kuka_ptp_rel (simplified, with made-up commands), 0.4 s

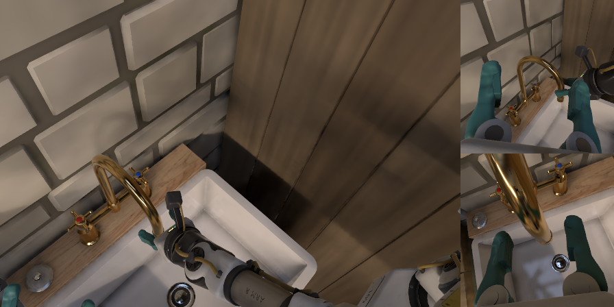R joints -78 53 -49 107 -59 4 -62, 530 50 1190, 76 -9 -65, -11 -99 0, 56. L joints 75 32 46 113 -108 -70 -153, 485 250 1382, 58 -81 -7, -78 -53 -32, 72. Torso joints 919. Camera 302 194 1859, 31 -46 -83, -73 -67 10

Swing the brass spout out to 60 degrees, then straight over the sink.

R: PTP_REL {A1 -9.49, A2 -14.04, A3 -1.94, A4 9.71, A5 -1.30, A6 7.93, A7 -2.83}
R: GRIP(71.8)
L: PTP_REL {A1 -0.63, A2 0.62, A3 -0.15, A4 -0.76, A5 -0.19, A6 0.42, A7 0.35}
